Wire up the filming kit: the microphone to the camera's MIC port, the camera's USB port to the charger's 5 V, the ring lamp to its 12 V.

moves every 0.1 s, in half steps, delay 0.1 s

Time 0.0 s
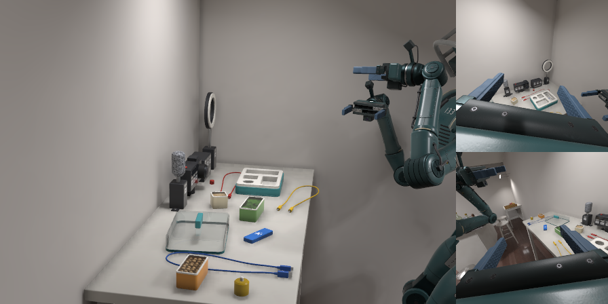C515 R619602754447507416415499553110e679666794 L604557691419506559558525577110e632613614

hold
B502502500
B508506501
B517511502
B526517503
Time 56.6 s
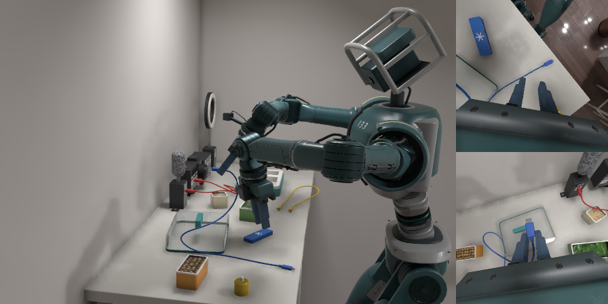C515 R497630655444582510518500598015e551593721 L526648602519598508542500409027e562587539

L521512484502538499500
L519512485500538500500e507500496
L520512487500538500500
L520512487500538500500
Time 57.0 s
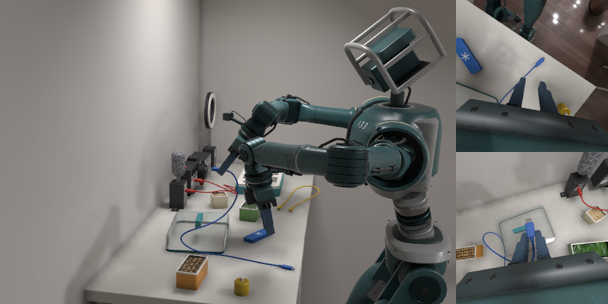C515 R497630655444582510518500598015e551593721 L530651598520598503512500401027e564588537

L519518485500536500500
L520528487500532500500
L519544489500522500500
L520560494500512500500
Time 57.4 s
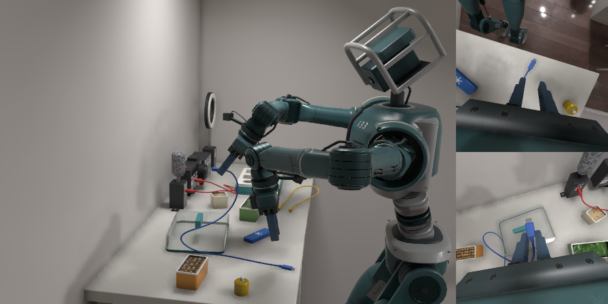C515 R497630655444582510518500598015e551593721 L534655595520598497486500401027e565590536

L518566495
L515556497500502500500
L511538498
L504516499
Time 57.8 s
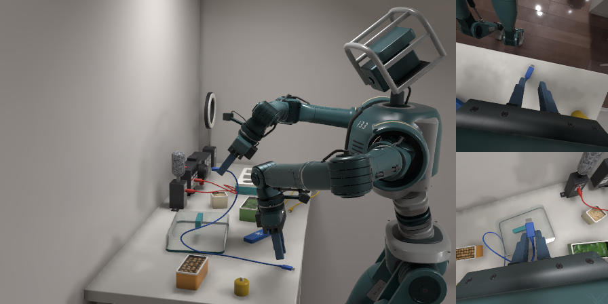C515 R497630655444582510518500598015e551593721 L538667594520598496480500402027e565594535

hold
hold
hold
L501500502498504494500
L504500502496508486500
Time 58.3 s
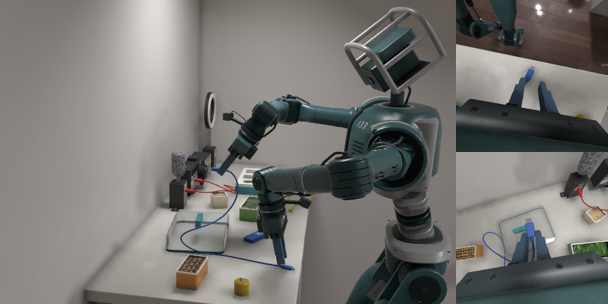C515 R497630655444582510518500598015e551593721 L539670594520598496480500402027e565594535

L506500506493512478500
L509500506492516474500
L509500506491518472500
L509498503490518471500
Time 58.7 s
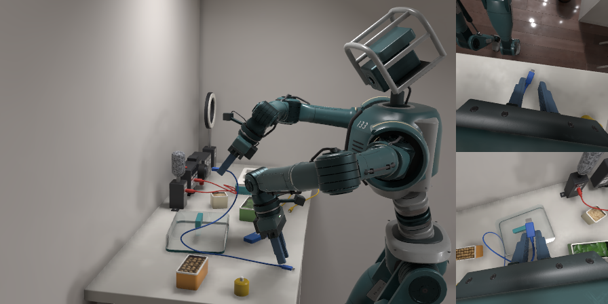C515 R497630655444582510518500598015e551593721 L540670595533594490472499404027e558593540

L509498503490518471500
L508502504492516474500
L505510504493510483500
L503516501496506491500
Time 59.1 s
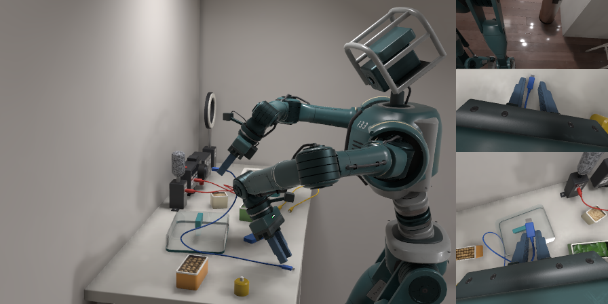C515 R497630655444582510518500598015e551593721 L542670596549584479460500408027e549593549

L502520499
L502522499
L500520500
L498514501
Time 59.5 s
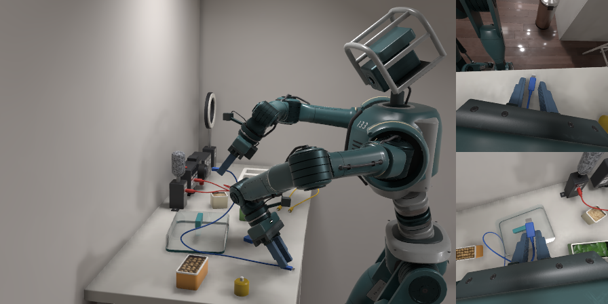C515 R497630655444582510518500598015e551593721 L542673596552582476458500409027e547595551

L500508500
hold
hold
L500506500503500501473
hold
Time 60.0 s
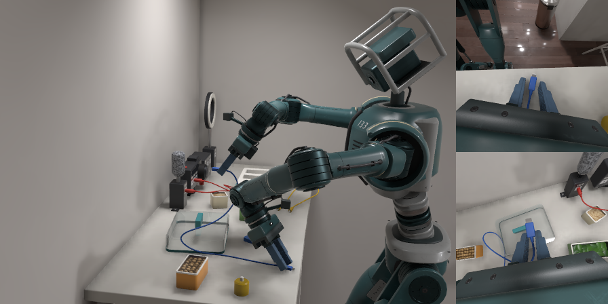C515 R498630655444582510518500598015e551593721 L542674596552582475458499409027e546596552

hold
hold
hold
hold
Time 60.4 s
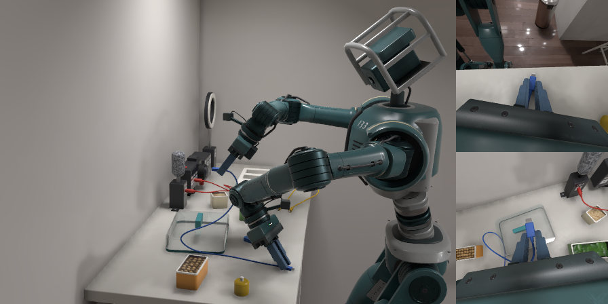C515 R498630655444582510518500598015e551593721 L542674595552582475458499409012e547596551

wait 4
R498498501 L502496503503496501500
R499492503500498500500 L499478506502492503500
R502482506 L493450504502486506500
R503476508499496503500 L489424505502480511500
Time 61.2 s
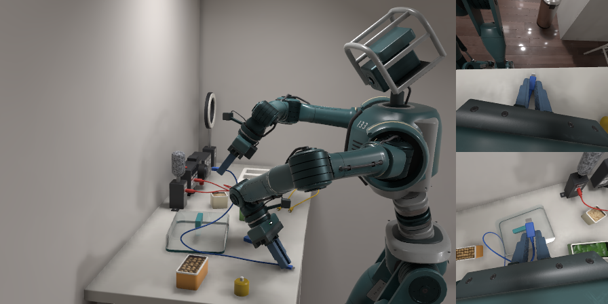C515 R497630655444582510518500598015e551593721 L542674596552582477459500409012e548595550

R502472511 L486412504502476511500
R501470512499496503500 L486414504502474511500
R501470512501496502500 L487422506503470508500e529476478
R501472509501496502500 L487432506502468506500e523478485
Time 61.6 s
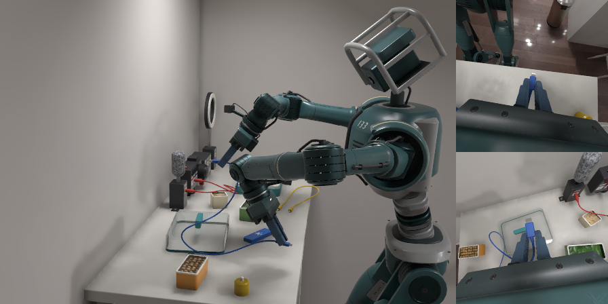C515 R498624658442581509515501599015e552590724 L539656597548587487475499403012e554590545

R501472509501498502500 L487440506499466506500e520484487
R502470511499498503500 L487450506499464506500e518490488
R502472511499496503500 L489458505499464506500e520490487
R502474511501496502500 L489462505498462504500
